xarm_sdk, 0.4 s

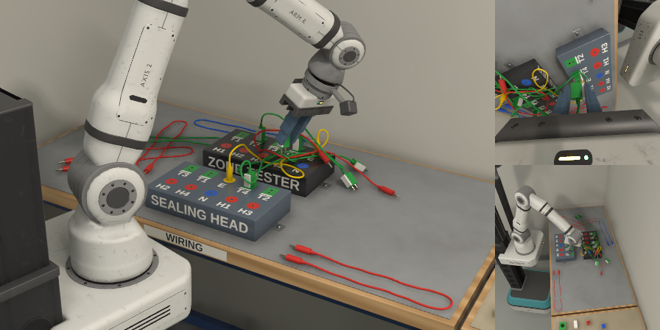R 453 -61 180, -19 40 -90, -98 0 21, 24. Base. Camera -632 -1001 805, 65 63 -43, 70 -71 2
arm.set_servo_cartesian([452.9, -61.1, 179.8, 166.9, 22.9, -95.1])
arm.set_gripper_position(183)
base.move(0.0, 0.0, 0.0)

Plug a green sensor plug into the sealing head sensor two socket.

arm.set_servo_cartesian([444.8, -44.6, 177.1, 177.1, 32.5, -79.6])
arm.set_gripper_position(1)
base.move(-0.2, 0.0, 0.0)
